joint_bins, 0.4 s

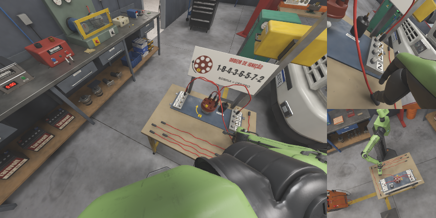R joints -51 65 102 -55 110, 211 -558 85, -8 -12 -99, 49 -87 7, 9, tips 15 30 125, 15 64 125, 6 43 75, -10 40 66. Torso joints 876. Base. Head -18 56. Camera 118 -23 799, 53 -17 -83, -31 -95 0

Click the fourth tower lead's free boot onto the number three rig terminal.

109 134 105 167 169 25 128 128 128 128 128 128 128 128 128 128 128 128 128 128 128 128 128 128
